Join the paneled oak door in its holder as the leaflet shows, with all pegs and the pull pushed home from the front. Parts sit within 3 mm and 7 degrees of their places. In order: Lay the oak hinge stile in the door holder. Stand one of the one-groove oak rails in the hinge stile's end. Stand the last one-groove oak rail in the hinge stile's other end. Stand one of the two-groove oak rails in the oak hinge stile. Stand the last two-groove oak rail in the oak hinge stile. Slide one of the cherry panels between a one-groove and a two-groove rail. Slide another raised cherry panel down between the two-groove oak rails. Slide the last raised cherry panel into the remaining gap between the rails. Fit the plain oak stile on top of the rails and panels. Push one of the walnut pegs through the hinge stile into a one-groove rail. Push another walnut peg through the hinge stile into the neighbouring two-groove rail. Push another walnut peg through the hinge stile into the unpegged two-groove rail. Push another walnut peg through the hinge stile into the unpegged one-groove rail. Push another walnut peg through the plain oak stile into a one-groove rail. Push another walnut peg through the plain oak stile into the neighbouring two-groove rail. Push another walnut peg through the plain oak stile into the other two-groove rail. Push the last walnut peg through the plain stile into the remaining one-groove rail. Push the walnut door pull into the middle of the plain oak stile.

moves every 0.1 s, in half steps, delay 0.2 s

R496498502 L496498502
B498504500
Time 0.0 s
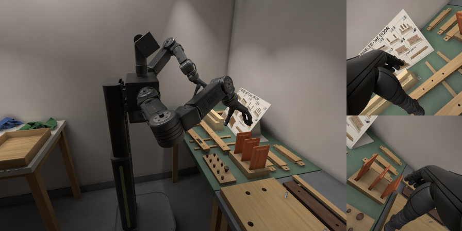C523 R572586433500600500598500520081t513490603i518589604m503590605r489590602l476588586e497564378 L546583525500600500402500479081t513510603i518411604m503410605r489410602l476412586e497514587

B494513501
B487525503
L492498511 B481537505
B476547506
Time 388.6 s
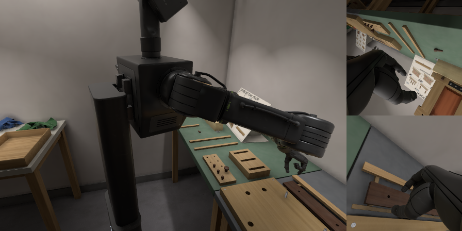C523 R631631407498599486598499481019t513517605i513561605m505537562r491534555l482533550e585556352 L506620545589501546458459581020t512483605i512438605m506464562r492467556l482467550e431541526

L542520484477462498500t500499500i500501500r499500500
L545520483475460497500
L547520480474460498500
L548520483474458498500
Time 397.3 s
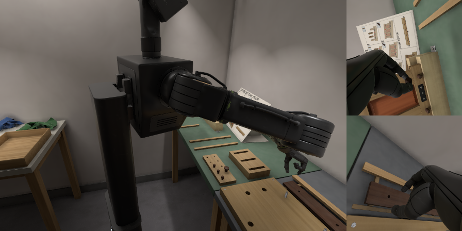C523 R631631408498599485598499481019t513517605i513561605m505537562r491534555l482533550e585556352 L555620552533561572411495545001t513469605i513449605m506462553r492464547l481465543e458550531

L507436520507550500500
L508438519506548502500
L507438520506548502500
L507436520508548503500
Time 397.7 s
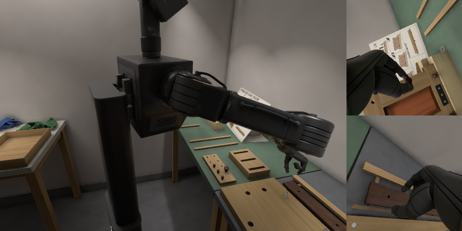C523 R631631408498599485598499481019t513517605i513561605m505537562r491534555l482533550e585556352 L558610555552558563427492568001t513469605i513449605m506462553r492464547l481465543e457541532

L506436522508550503500
L507434520506550505500
L509436522506550505500e532482501
L510436523508548503500e542490501
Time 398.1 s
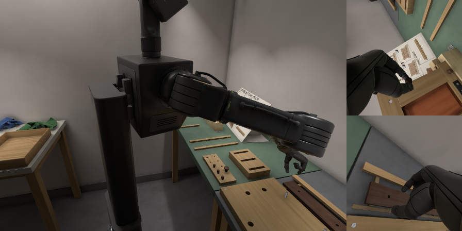C523 R631631408498599485598499481019t513517605i513561605m505537562r491534555l482533550e585556352 L560599558567556548449488585001t513469605i513449605m506462553r492464547l481465543e460533533

L517448520508542503500e550498500
L527464517506532502500
L533480512503520502500
L536492509
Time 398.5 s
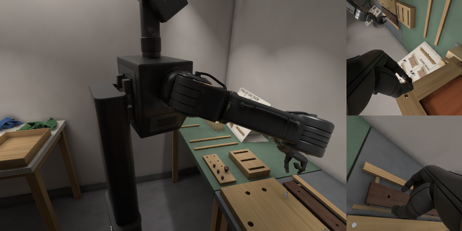C523 R631631408498599485598499481019t513517605i513561605m505537562r491534555l482533550e585556352 L563591562576556532472483595001t513469605i513449605m506462553r492464547l481465543e466532533

L529500504
hold
hold
hold
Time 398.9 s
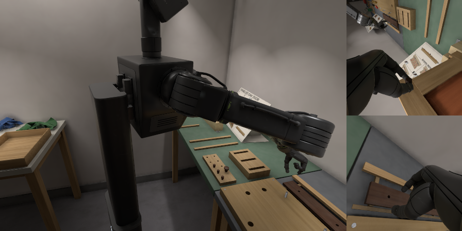C523 R631631408498599485598499481019t513517605i513561605m505537562r491534555l482533550e585556352 L568590563577557529477483596001t513469605i513449605m506462553r492464547l481465543e474533532

hold
hold
hold
L498498496
hold
